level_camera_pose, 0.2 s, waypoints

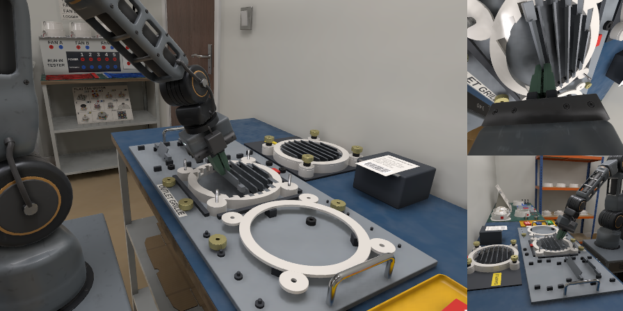R -20 265 638, 35 92 19, 81 -40 43, 2. Base. Camera 1129, 1 35 94, 100 -3 0
R495566410535592519581460543002 B500500500

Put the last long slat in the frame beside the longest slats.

R495567410535592519581460543000
